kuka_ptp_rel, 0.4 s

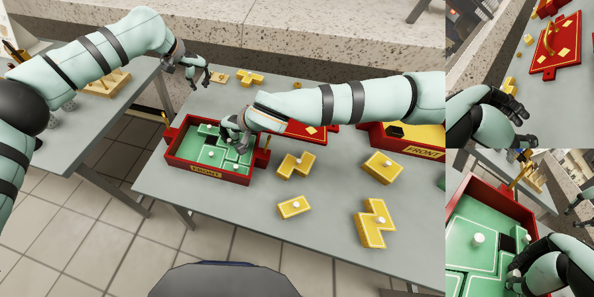R joints 101 49 -90 111 -136 56 -140, 512 -1 51, -1 0 -100, 72 69 -1, 7, tips 12 31 105, 20 49 106, 5 51 105. L joints 92 46 -65 66 116 -68 0, 677 99 118, 0 0 -100, -57 82 0, 22, tips 12 -22 105, 20 -57 106, 5 -57 106. Torso joints 154. Base. Camera 204 4 472, 55 3 -83, 4 -100 -1

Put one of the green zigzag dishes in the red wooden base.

R: PTP_REL {A1 -0.61, A2 -0.06, A3 -0.22, A4 -0.05, A5 -0.73, A6 -0.32, A7 0.33}
R: GRIP(0.0)
R: SET_thumb({thumb_x 0.8, thumb_y -1.1, thumb_z -0.3})
R: SET_index({index_x -0.1, index_y -1.6, index_z -0.5})
L: PTP_REL {A1 0.00, A2 -0.06, A3 0.01, A4 -0.12, A5 0.03, A6 -0.02, A7 -0.06}
L: GRIP(21.8)
